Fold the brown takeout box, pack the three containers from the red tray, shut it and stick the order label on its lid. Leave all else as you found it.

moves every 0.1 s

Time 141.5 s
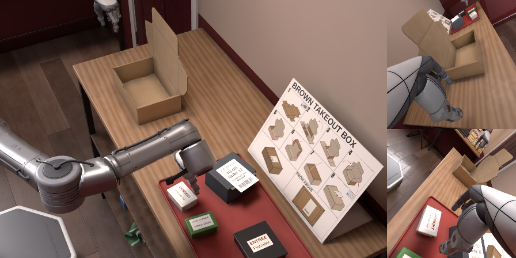C544 R494797504513599505464500593052t511504634i516597635m506547581r489544571e422731446 L417789694504600496424506564038t512487634i516412636m506453580r489456571e316712706

L488499518 B501482497
L488499517501499500500 B501483498
L489499516 B500483498
L489500517500499500500e497501501 B500483498
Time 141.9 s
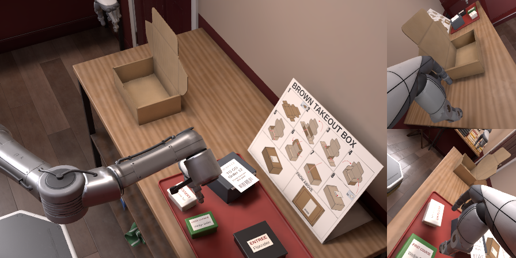C544 R497797497513599505464500593052t511504634i516597635m506547581r489544571e424731439 L417789694504600497424505564038t512487634i516412636m506453580r489456571e317713700

L489499517e498499500 B500484497
L490499515e498502501 B500485498
L490500514e498503501 B500486498
L491500513 B500487499
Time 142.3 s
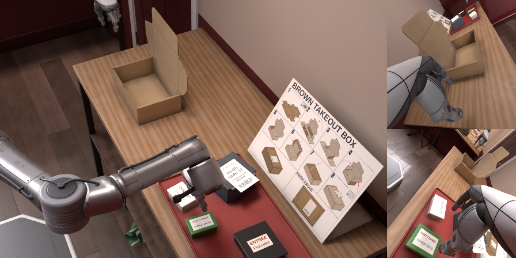C544 R500797490513599505465500594052t511504634i516597635m506547581r489544571e426731432 L417789694504600497424506564038t512487634i516412636m506453580r489456571e318713695

L492499512 B500489498
L493500510 B500490498
L494499508500499500500 B500492499
L495499506 B500494500
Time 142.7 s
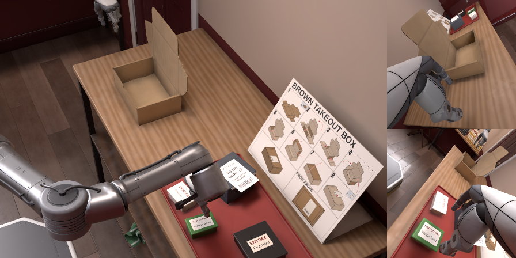C544 R501797485513599505465500594052t511504634i516597635m506547581r489544571e428731428 L417789694504600496424506564038t512487634i516412636m506453580r489456571e319713691

L496499504 B500496500
hold
L498500501
hold
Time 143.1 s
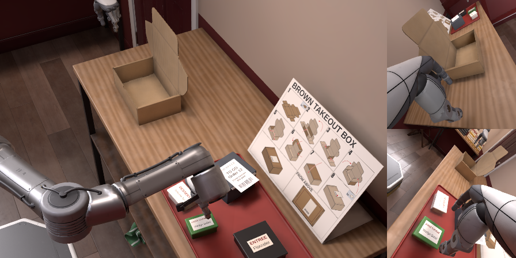C544 R502797484513599505465500594052t511504634i516597635m506547581r489544571e428731427 L416789694504600496423505564038t512487634i516412636m506453580r489456571e319713690

hold
hold
hold
R501524499
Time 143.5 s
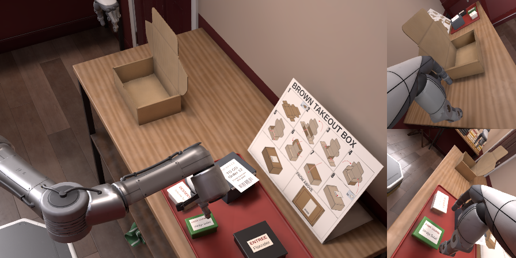C544 R502797484513599505465500594052t511504634i516597635m506547581r489543571e428731427 L416789694504600496423505564038t512487634i516412636m506453580r489456571e319713691

R502548498
R502557499
R501546499t500501500i500498500
R499533500t501505500i500494500e505514507
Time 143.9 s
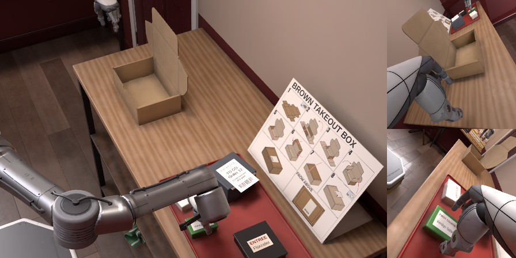C544 R503818484513599505465500594051t511505634i516596635m506547581r489544571e431741430 L417789694504600496423505564038t512487634i516412636m506453580r489456571e319713691

R498523500
R498511500t501505500i500494500
Rt501504500i500495500
Rt501504500i500495500
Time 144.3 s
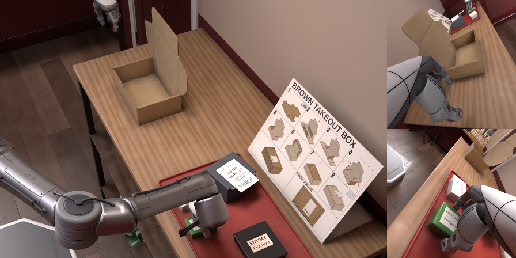C544 R503823484513599505465500594042t512510634i516589635m506547581r489544571e432743431 L416789694504600496423505564038t512487634i516412636m506453580r489456571e319713691

R499499500t501504500i500495500
Ri500495500
Rt501503500i500495500
Ri500495500
Rt500501500i500498500
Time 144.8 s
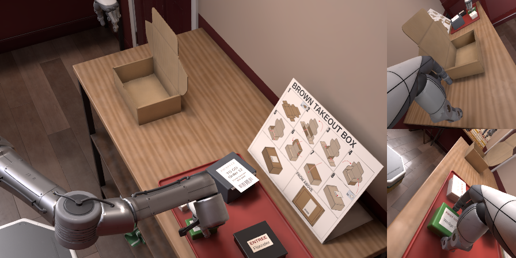C544 R503823484513599505465500594036t513514634i516583635m506547581r489544571e432743431 L416789694504600496423505564038t512487634i516412636m506453580r489456571e319713691

Rt500506500i501493499m500500498r500500498
Rt500512499i501488498m500500496r500500497
Rt501514499i501487498r500500497
Rt501515498i501486498m500500497r500500497
Rt501515498i501485498m500500497r500500497
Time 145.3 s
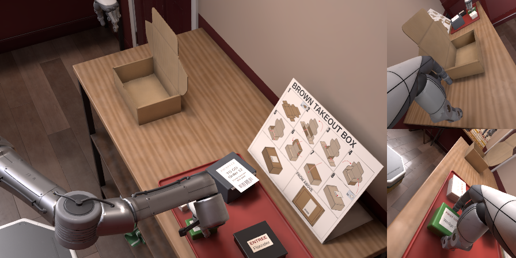C544 R503823484513599505465500594034t513515634i517582635m506547577r489544568e432743431 L416789694504600496423505564038t512487634i516412636m506453580r489456571e319713691

Rt500514499m500500497r500500497
Rt500513499m500500497r500501497
Rt500514498m500500497r500501497
Rt501515498m500500497r500501497
